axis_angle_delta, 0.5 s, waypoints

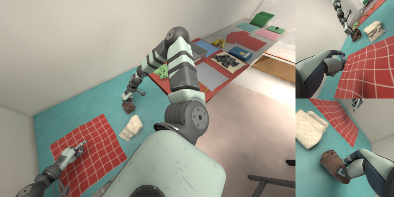R 425 -256 867, -2 -7 -100, 40 91 -7, 8, tips 13 26 105, 17 46 106, 3 46 105, -11 41 102. L 399 133 897, 15 -30 -94, -40 85 -33, 0, tips 27 -66 79, 24 -92 102, 5 -34 53, -8 -32 49. Base. Head -52 58. Camera 97 -55 1490, 32 -42 -85, -79 -62 0

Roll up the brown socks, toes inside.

right position: 0.5 2.0 0.5; rotation: -0.90 0.33 0.27 16.7; gripper: 0.0; thumb: 0.2 1.5 -0.5; index: 0.0 -1.0 -0.4; middle: 0.1 -0.3 -0.1; ring: 0.1 -0.1 0.0
left position: 0.0 0.0 0.0; thumb: 0.0 0.0 0.0; index: 0.0 0.1 0.0; middle: 0.0 0.0 0.0; ring: 0.0 0.0 0.0
base: 0.0 0.0 0.0
